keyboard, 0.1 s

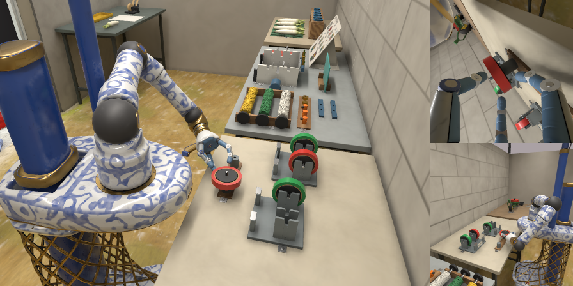R 19 656 877, 38 29 -88, 74 48 48, 58, tips 0 -37 147, 32 19 147, -32 19 147. Base. Camera 1505, 0 54 84, 100 -1 0

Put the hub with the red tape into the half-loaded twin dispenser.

> d2 s5 x11
